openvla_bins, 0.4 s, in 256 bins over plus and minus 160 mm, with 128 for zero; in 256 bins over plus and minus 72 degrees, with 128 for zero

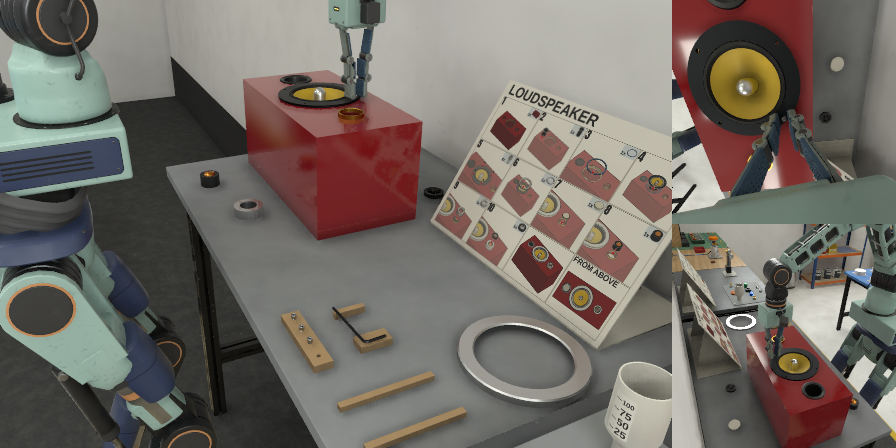R 40 -273 1204, 0 88 47, 82 -27 51, 16. Base. Camera 549, 0 -88 -47

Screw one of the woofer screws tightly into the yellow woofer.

128 128 128 128 49 87 29 128 128 128
